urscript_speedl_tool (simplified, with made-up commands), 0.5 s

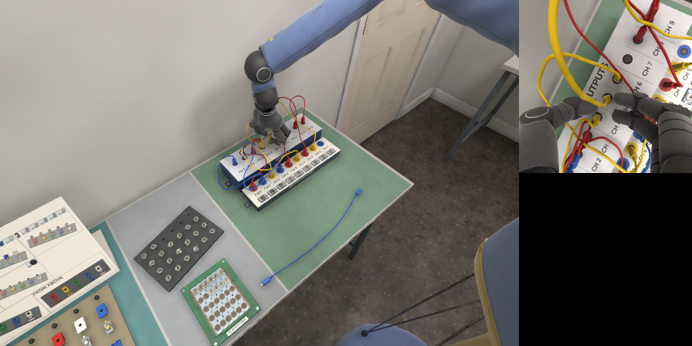R 9 810 813, 5 96 27, 88 8 -47, 21, tips 0 -23 158, 15 21 160, -15 21 160. Base. Camera 921, -3 79 62, 100 4 0

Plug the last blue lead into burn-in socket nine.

speedl(in_tool([-0.013, 0.003, -0.018, 0.13, 0.60, -0.14]), a=5)
rq_move(219)
set_thumb([0.000, 0.000, 0.000])
set_index([0.000, 0.000, 0.000])
set_middle([0.000, 0.000, 0.000])
set_base([0.000, 0.000, -0.002])
